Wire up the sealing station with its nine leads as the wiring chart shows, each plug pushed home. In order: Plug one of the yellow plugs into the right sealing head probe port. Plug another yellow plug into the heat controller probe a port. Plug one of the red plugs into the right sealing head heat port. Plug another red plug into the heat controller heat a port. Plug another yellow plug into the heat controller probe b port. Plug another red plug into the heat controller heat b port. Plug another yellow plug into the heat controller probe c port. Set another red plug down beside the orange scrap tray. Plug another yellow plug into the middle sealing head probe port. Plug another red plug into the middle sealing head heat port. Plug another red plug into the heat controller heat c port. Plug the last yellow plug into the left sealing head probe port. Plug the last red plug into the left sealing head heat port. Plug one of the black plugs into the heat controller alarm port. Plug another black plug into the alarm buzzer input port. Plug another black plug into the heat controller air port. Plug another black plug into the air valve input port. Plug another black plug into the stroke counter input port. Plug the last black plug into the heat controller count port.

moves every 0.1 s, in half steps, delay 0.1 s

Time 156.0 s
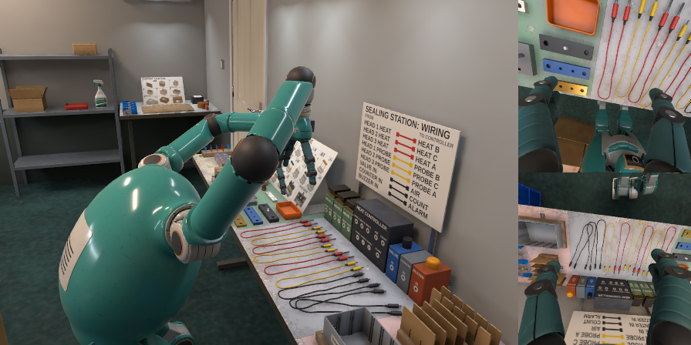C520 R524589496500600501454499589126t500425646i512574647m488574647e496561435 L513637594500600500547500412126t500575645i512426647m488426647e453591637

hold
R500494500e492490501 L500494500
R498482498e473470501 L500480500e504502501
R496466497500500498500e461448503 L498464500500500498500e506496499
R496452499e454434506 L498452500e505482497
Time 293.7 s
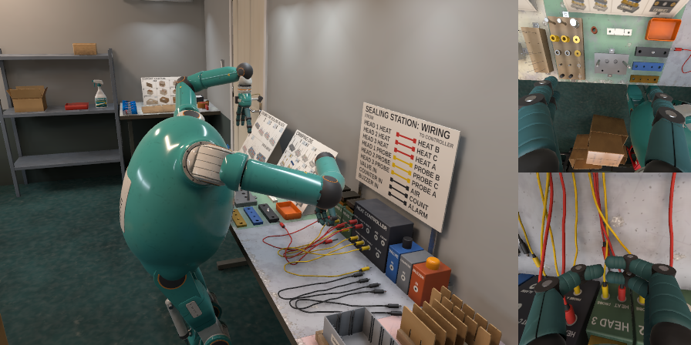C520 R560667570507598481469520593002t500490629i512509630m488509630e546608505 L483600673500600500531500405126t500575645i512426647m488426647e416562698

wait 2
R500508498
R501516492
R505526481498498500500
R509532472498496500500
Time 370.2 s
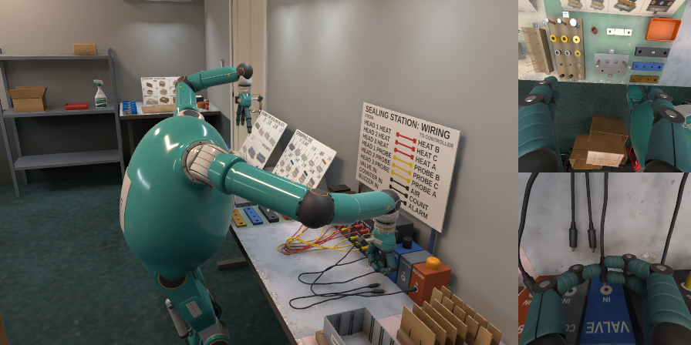C520 R593675510504600501468500595004t500487630i512507631m488509631e532601463 L483600673500600500531500405126t500575645i512426647m488426647e416562698

Rt500512492i500491494m500489494
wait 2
R500500502502498500500t500513491i500490494m500488493
R503498504
R507498505502498498500t500514490i500489493
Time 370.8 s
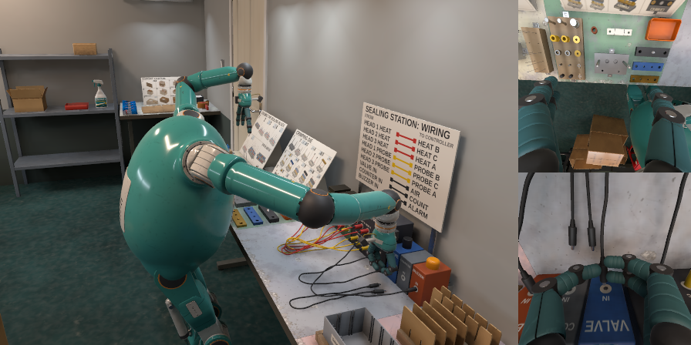C520 R594675510504600502467500594004t500487630i512507631m488509631e532601463 L483600673500600500531500405126t500575645i512426647m488426647e416562698

R509500506
R509500504t500515489i500488492m500487492
R511500502
R511498504
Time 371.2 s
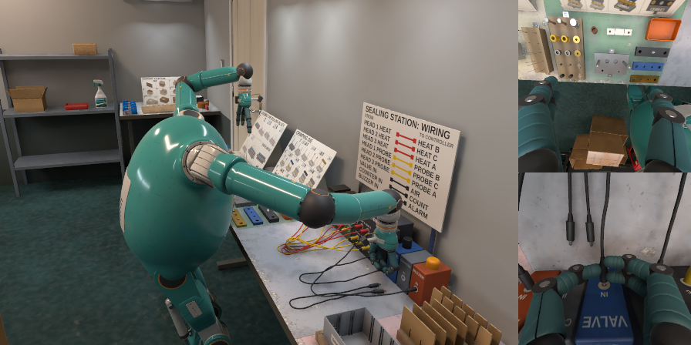C520 R595674511505600502466499594004t500487630i512507631m488509631e533602464 L483600673500600500531500405126t500575645i512426647m488426647e416562698

R513496504502500498500t500516488i500487492m500485491
R517496505501500496500
R519494505
R521494506t500518487i500486491m500484490
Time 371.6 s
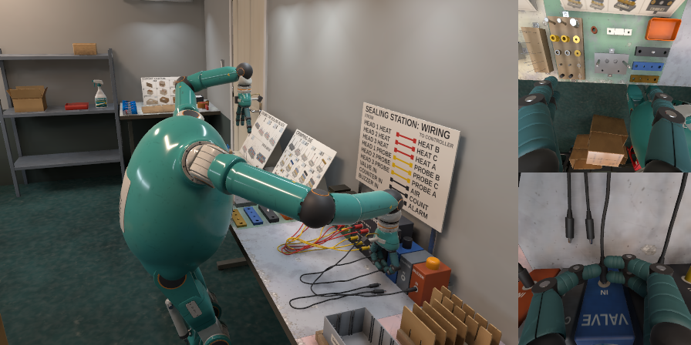C520 R596675512506600503466500594004t500487630i512507631m488509631e533602465 L483600672500600500531500405126t500575645i512426647m488426647e416562698

R524492508
hold
R517494505
hold
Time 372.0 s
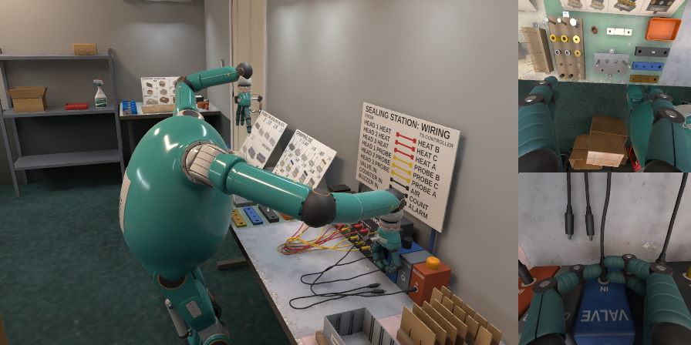C520 R597674512505600502466500594004t500487630i512507631m488509631e534602467 L483600672500600500531500405126t500575645i512426647m488426647e416562698

hold
R509496504502500498500
R502498502500500500500t500514491i500489493m500488493
R500500502t500505497i500496498m500496498
Rt500499500i500501500m500501500
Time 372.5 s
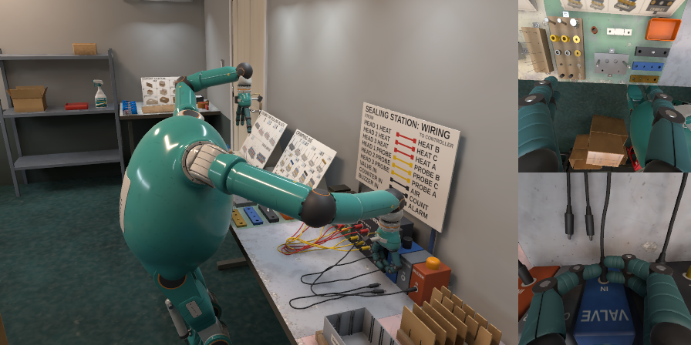C520 R597674512505600502466500594004t500487630i512507631m488509631e534602466 L483600673500600500531500405126t500575645i512426647m488426647e416562698

Rt500498500i500502500m500502500
Rt500496500i500504500m500504500
Rt500495500i500505500m500505500
Rt500493500i500511500m500507500
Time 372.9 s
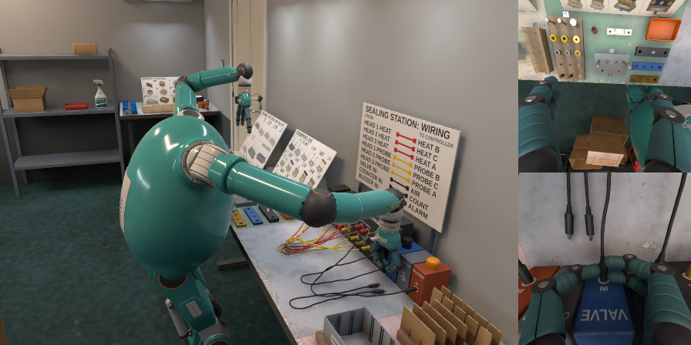C520 R597674512505600502466500594008t500485630i512508631m488511631e534602467 L483601673500600500531500405126t500575645i512426647m488426647e416562698

Rt500497500i500508500
Rt500500499i500505500
Ri500501500
R500498498t500501500m500500499
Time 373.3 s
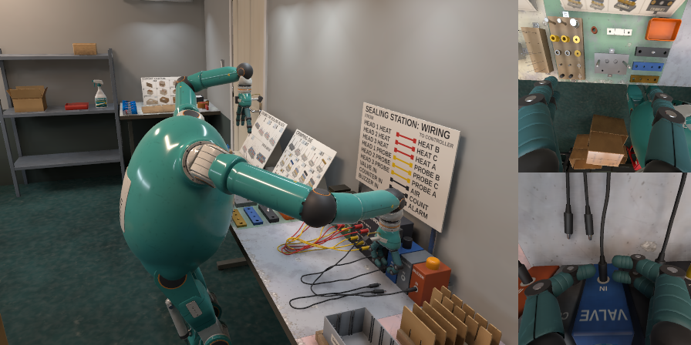C520 R598674512505600502466500594020t500481629i512518631m488518631e534602467 L483601673500600500531500405126t500575645i512426647m488426647e416562698

R498490498
R495482497
R487474486505506503500
R479474471509514504500
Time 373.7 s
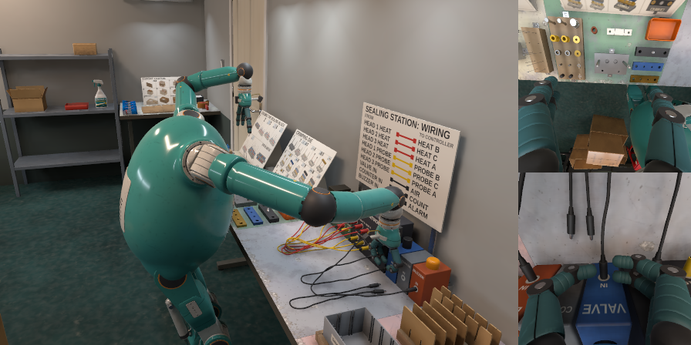C520 R597672512505600503466499594019t500481630i512518631m488517631e534601466 L483601673500600500531500405126t500575645i512426647m488426647e416562698

R472482458511520506500
R469492451516526507500
R469498451518528509500
R471500452516526507500
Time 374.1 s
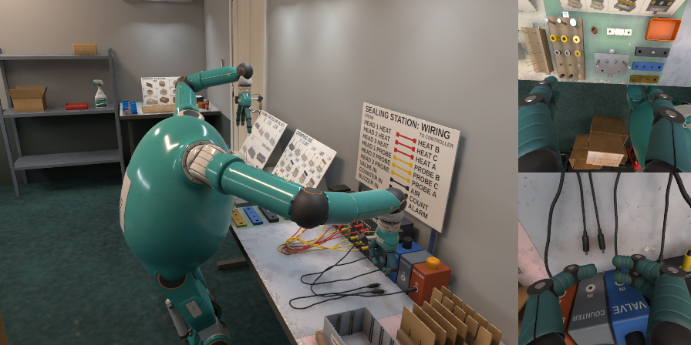C520 R591669502501599512483489598019t500481630i512518631m488517630e528598457 L483601673500600500531500405126t500575645i512426647m488426647e416562698

R479500463513520504500e472480468
R486500476509512503500
R494500489504506501500
hold
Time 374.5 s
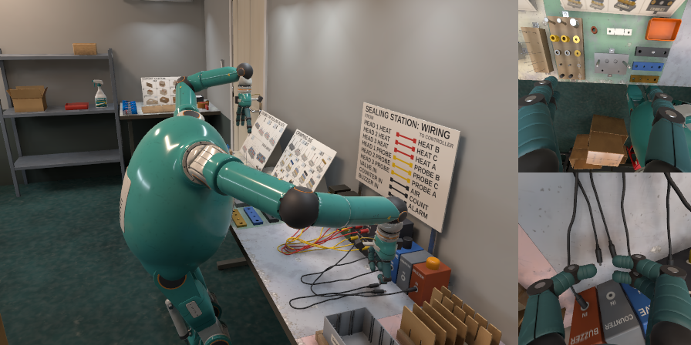C520 R587669496500598520496480598019t500481630i512518631m488517630e521594450 L483601673500600500531500405126t500575645i512426647m488426647e416562698

R500500500
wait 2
R502508500
R504518497498496500500
R504534497496494501500
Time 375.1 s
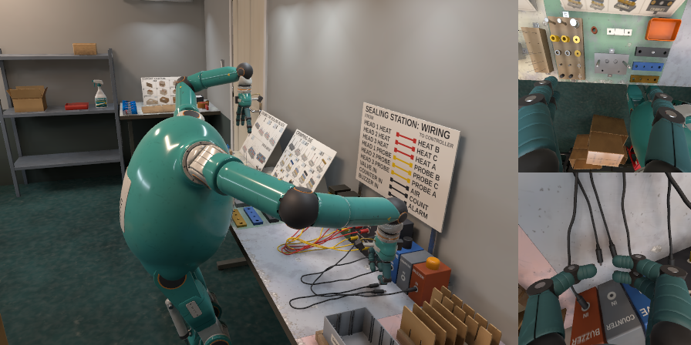C520 R587670496500598520496480598019t500481630i512518631m488517630e521594450 L483600673500600500531500405126t500575645i512426647m488426647e416562698

R504548497496492501500
R502556500496492501500
R502552500498494500500
R500538500
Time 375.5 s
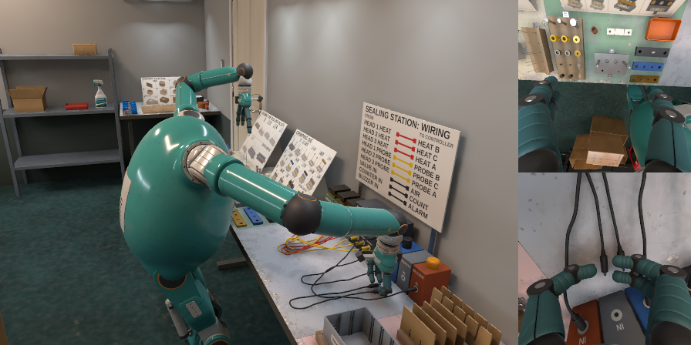C520 R587680495498599517490483598019t500481630i512518631m488517630e523600452 L483601673500600500531500405126t500575645i512426647m488426647e416562698

R500526500
R500512498
hold
hold
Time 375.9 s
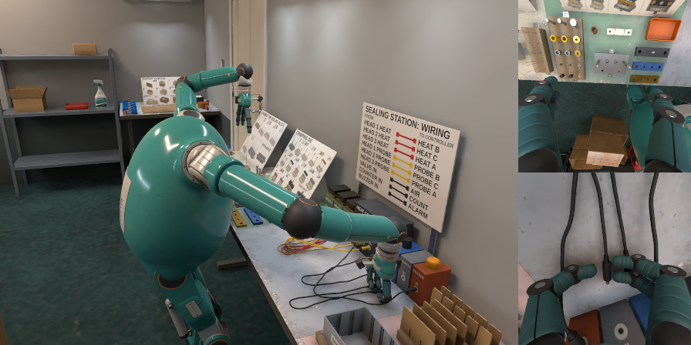C520 R587684495498598517490483598019t500481630i512518631m488517631e524603453 L483600673500600500531500405126t500575645i512426647m488426647e416562698

hold
Rt500505500i500495500m500495500
hold
Ri500495500m500495500
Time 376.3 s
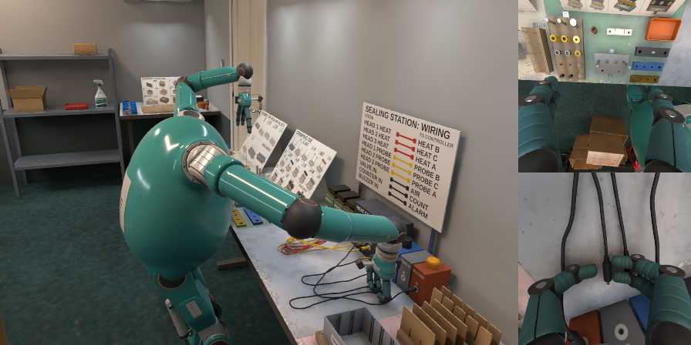C520 R587684495498599517490483598014t500484630i512515631m488515631e524603453 L483601673500600500531500405126t500575645i512426647m488426647e416562698

Rt500503500i500495500m500499500
Rt500503500i500495500m500501500
Rt500503500i500495500
Rt500502498i500498499m500497499
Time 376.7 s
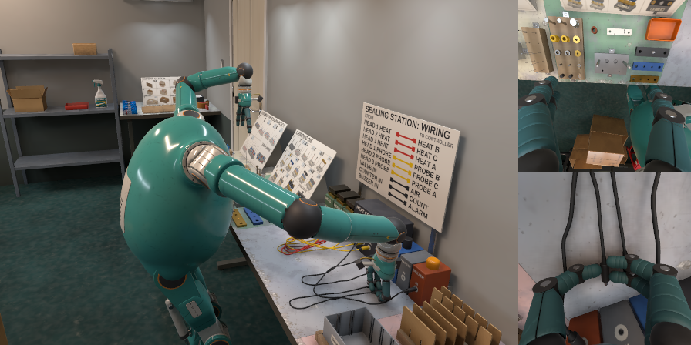C520 R587685495498599517490483598008t500487630i512510631m488514631e524603453 L483601673500600500531500405126t500575645i512426647m488426647e416562698

Rt500509494i500492495m500490496
Rt500515489i500487491m500485492
Rt500516488i500485490m500485492
R500498500t500516488
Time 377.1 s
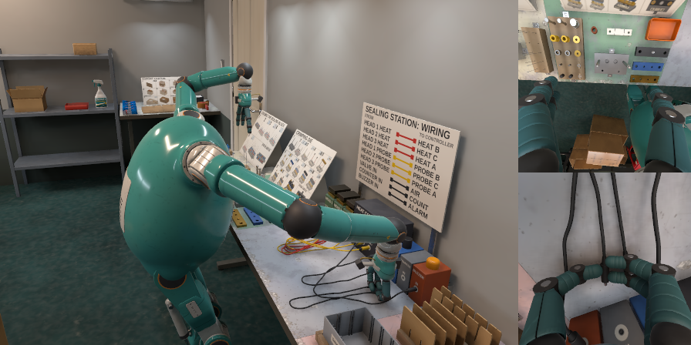C520 R587685495498599517490483598004t500489629i512509630m488511630e524603453 L483600673500600500531500405126t500575645i512426647m488426647e416562698

R500490500
R500478500t500517488i500485491
R500464500498498500500
R500452502494492499500
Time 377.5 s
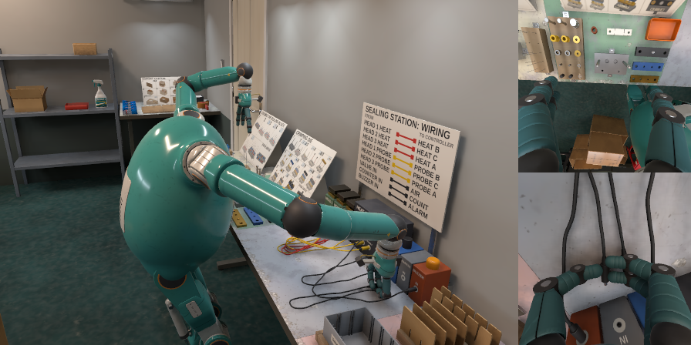C520 R587681495498599517490483598004t500489629i512509631m488511630e523602453 L483600673500600500531500405126t500575645i512426647m488426647e416562698

R503440504489482496500
R517448503485478495500
R535476502482476493500
R541508503485480495500
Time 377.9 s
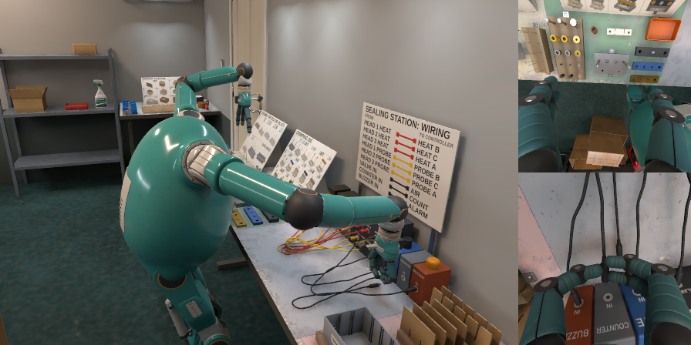C520 R590671495500600508477492597004t500489629i512509631m488511631e524597453 L483600673500600500531500405126t500575645i512426647m488426647e416562698

R533526504489486496500
R523526506495492495500
R515514505
R511502502
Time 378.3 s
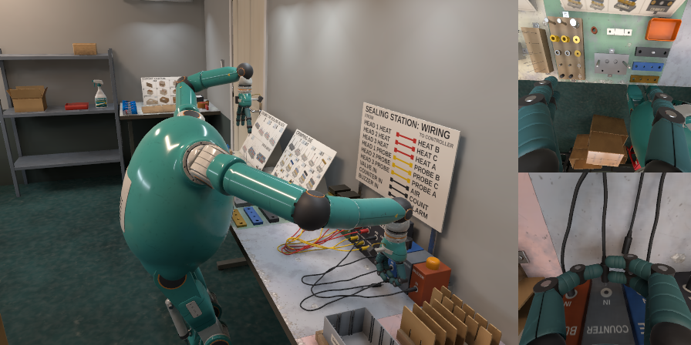C520 R597675496504600502467500595004t500489629i512509631m488511631e529600459 L483601673500600500531500405126t500575645i512426647m488426647e416562698

hold
R502500502
hold
hold
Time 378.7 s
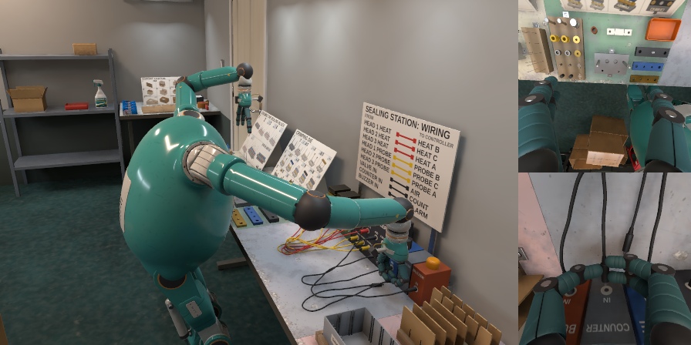C520 R598675497504600502468500595004t500489629i512509631m488511631e530601460 L483600673500600500531500405126t500575645i512426647m488426647e416562698

hold
hold
R502500502498498502500
R505500503
R507500503498498502500
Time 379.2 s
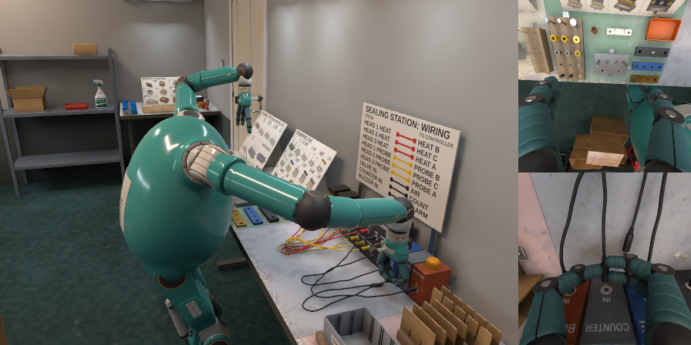C520 R598675497503600501467500594004t500489629i512509631m488511631e530601461 L483600673500600500531500405126t500575645i512426647m488426647e416562698

R506500501
R509500503500500502500
R511500504
R511498504
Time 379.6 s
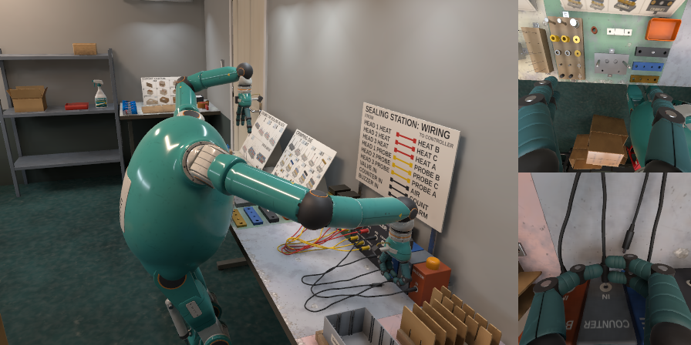C520 R600675497502600501466500594004t500489629i512509631m488511631e532602463 L483600673500600500531500405126t500575645i512426647m488426647e416562698

R511498504
R513498504
R515496505e508494511
R517496505
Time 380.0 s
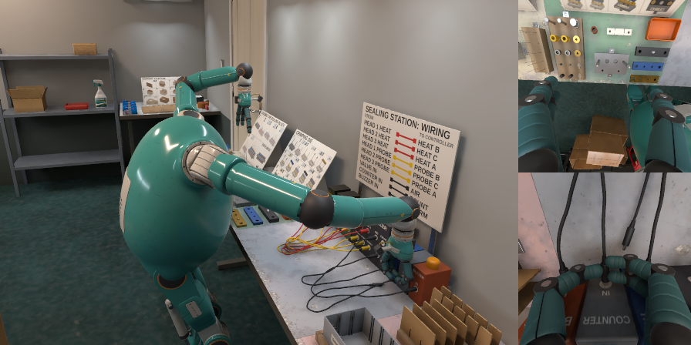C520 R601675498501600501466500594004t500489629i512509631m488511631e533602465 L483600672500600500531500405126t500575645i512426647m488426647e416562698

R519494507
R522494508
R519496507m500484491
hold
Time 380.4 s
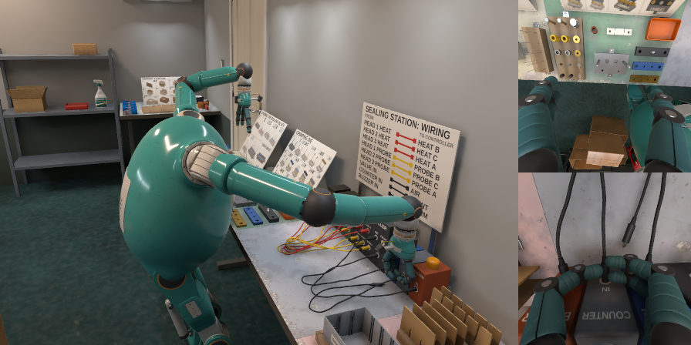C520 R602675498500600500466500594004t500489629i512509631m488511631e535602467 L483600672500600500531500405126t500575645i512426647m488426647e416562698

hold
hold
R509498503500500498500
R500500500500500500500t500513491i500488493m500488493
R500500500t500505497i500496498m500496498
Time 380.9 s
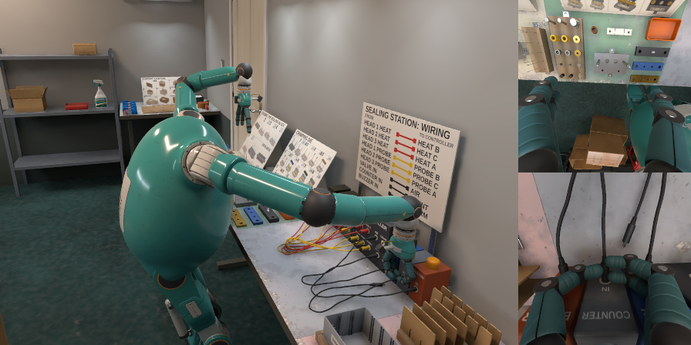C520 R602675498501600500466500594004t500489629i512509631m488511631e535602467 L483600673500600500531500405126t500575645i512426647m488426647e416562698

Rt500499500i500501500m500501500
Rt500498500i500502500m500502500
Rt500496500i500504500m500504500
Rt500496500i500505500m500505500
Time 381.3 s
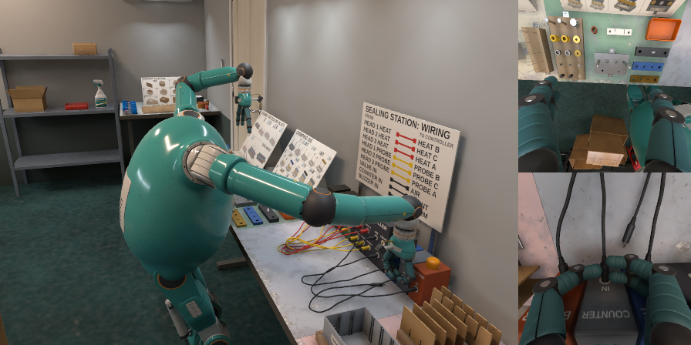C520 R602674498500600500466500594007t500487629i512510631m488513631e534602466 L483601673500600500531500405126t500575645i512426647m488426647e416562698

Rt500494500i500508500m500505500
Rt500496500i500505500
hold
hold
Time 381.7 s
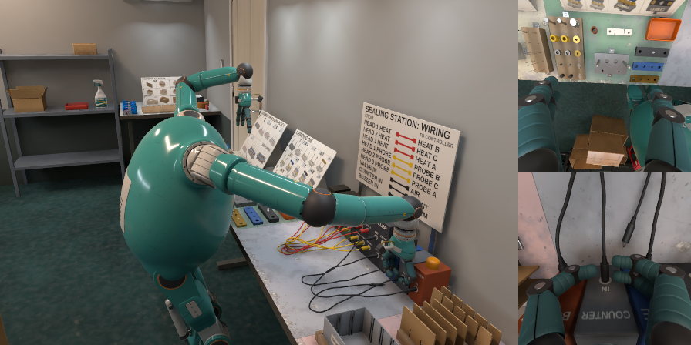C520 R602675498500600500466500594019t500481629i512517631m488518631e534602466 L483600673500600500531500405126t500575645i512426647m488426647e416562698

Rt500499500i500501499
R498494498
R494484499
R486474501i500501500
R472468505500502500500
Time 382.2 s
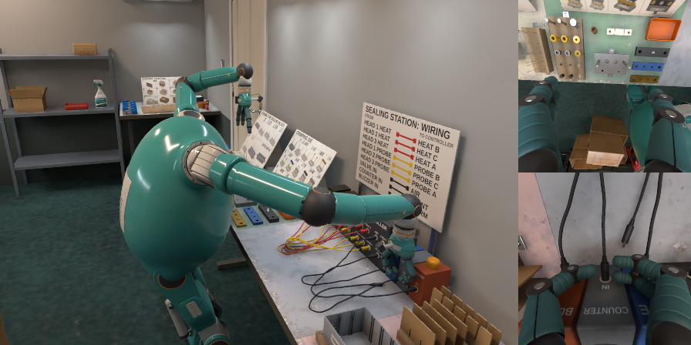C520 R601672498500600500466500594020t500481629i512518630m488518631e534601466 L483600673500600500531500405126t500575645i512426647m488426647e416562698

R454478516500506500500
R444492528500508500500
R452500537500508502500
R466500539500508502500
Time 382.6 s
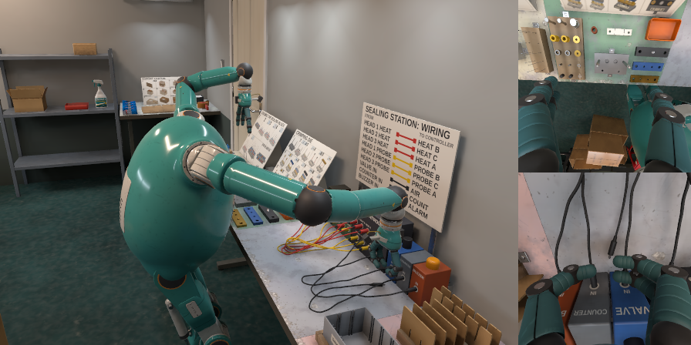C520 R592669502501600500470500595020t500481629i512518630m488518631e530597460 L483600673500600500531500405126t500575645i512426647m488426647e416562698

R477502531
R487502519500502500500
R494500509
hold
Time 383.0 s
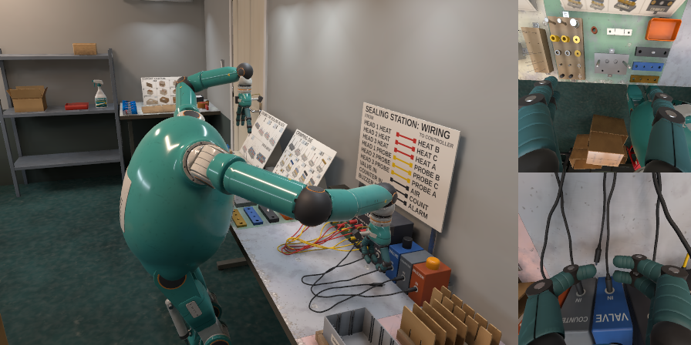C520 R587669508501600500473500596020t500481629i512519630m488518631e530598459 L483601673500600500531500405126t500575645i512426647m488426647e416562698

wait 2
R500508502
R500516502
R500526502
R502532502
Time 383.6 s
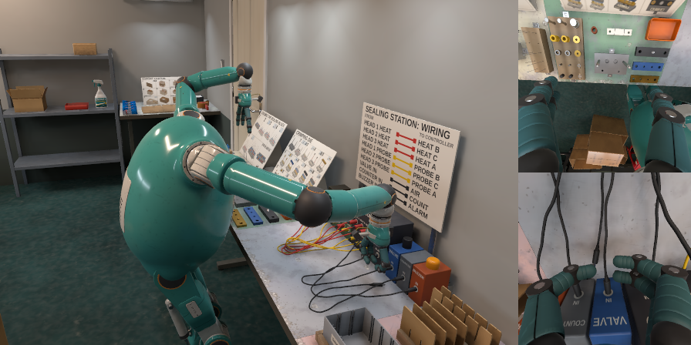C520 R587670508501600500473500596020t500481629i512519630m488518631e530598459 L483600673500600500531500405126t500575645i512426647m488426647e416562698

R502538500
R500536498500502500500
R501532494500506500500
R506526487500510500500
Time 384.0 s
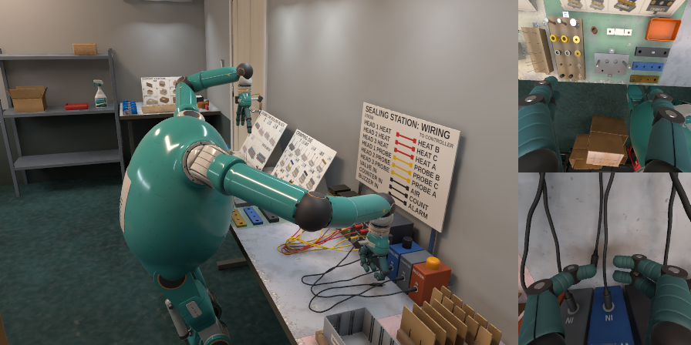C520 R587678508500600500474500597020t500481629i512519630m488518631e530602461 L483601673500600500531500405126t500575645i512426647m488426647e416562698

R507524482500514500500e498502500
R505522481502514500500
R504518487502510500500
R501518494500504500500
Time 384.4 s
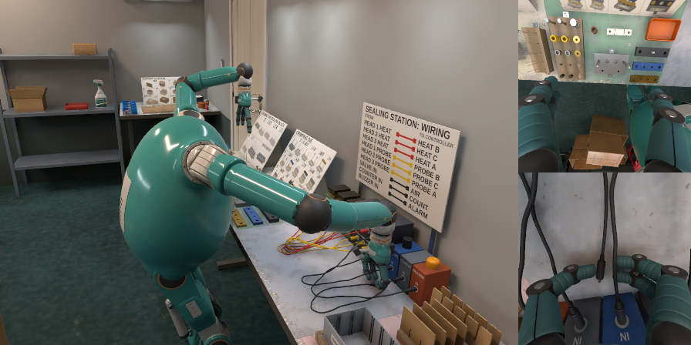C520 R589683505500600501483499598020t500481629i512519630m488518631e530603461 L483600673500600500531500405126t500575645i512426647m488426647e416562698

R500510500
R500504500t500499500
Rm500501500
hold
Rt500504500i500496500m500496500
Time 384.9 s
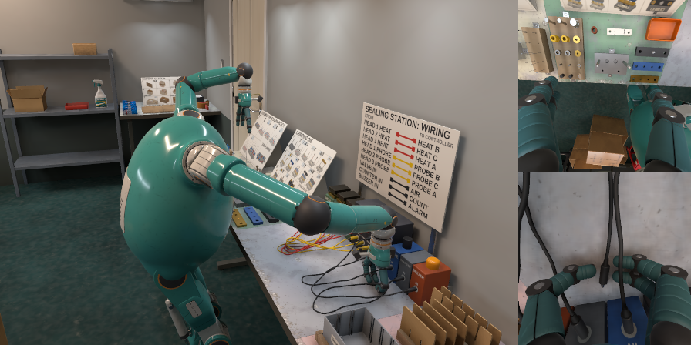C520 R589685505500600501484499599021t500480629i512519630m488518630e530605461 L483601673500600500531500405126t500575645i512426647m488426647e416562698

Rt500505500
Ri500495500m500495500
Rt500503500i500495500m500495500
Rt500503500m500496500
